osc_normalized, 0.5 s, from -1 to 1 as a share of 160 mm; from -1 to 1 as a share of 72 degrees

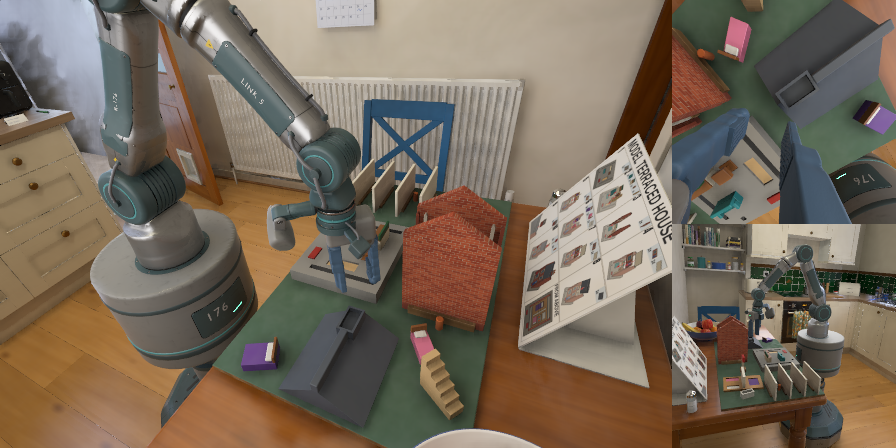R 477 92 876, 1 1 -100, -69 -72 -1, 44. Base. Camera 774 -278 1341, -52 63 -57, 81 58 -9

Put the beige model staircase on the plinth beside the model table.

[0.526, -0.382, -0.003, 0.000, 0.002, 0.215, 0.03, 0.000, 0.000, 0.000]
